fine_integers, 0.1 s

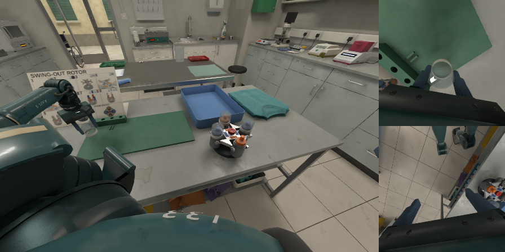R 370 -190 332, 0 0 -100, 0 100 0, 110. L 192 715 74, 1 0 -100, -100 2 -1, 52. Base. Head 35 41. Camera 98 49 487, 62 43 -66, 57 -82 0
37036,-19009,33226,6,-31409,5,11000,19198,71486,7422,-21893,22443,-32,5163,0,0,0,6103,7144

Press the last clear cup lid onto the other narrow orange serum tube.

37037,-19023,33224,7,-31410,-1,11000,20248,69291,11522,-21921,22454,-15,4173,5,-4,-1,6091,7140
